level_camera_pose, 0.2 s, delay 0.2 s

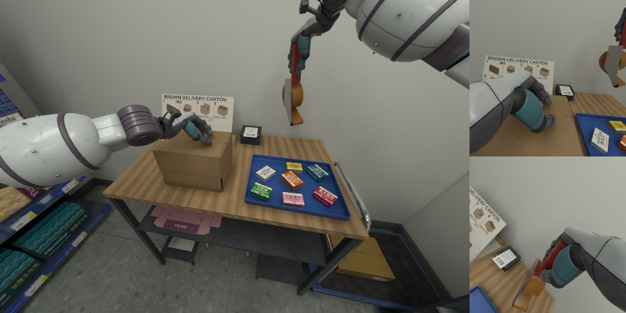R 244 109 699, 4 99 11, -15 -10 98, 18, tips 22 38 153, 30 77 154, 6 77 155. L -106 317 530, 62 75 23, 11 20 -97, 24, tips 23 -37 152, 30 -82 155, 6 -80 153. Base. Camera 534, 0 61 79, 100 0 0
R561527425504599511485490598018t500500500i500500500m500500500 L473579383562575523511520403024t500500500i500500500m500500500 B500500500

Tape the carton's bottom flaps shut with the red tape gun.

R535526421499599514474486596002t498511497i500495498m500493497 L474581383562575522511519403027t499502500m500499501
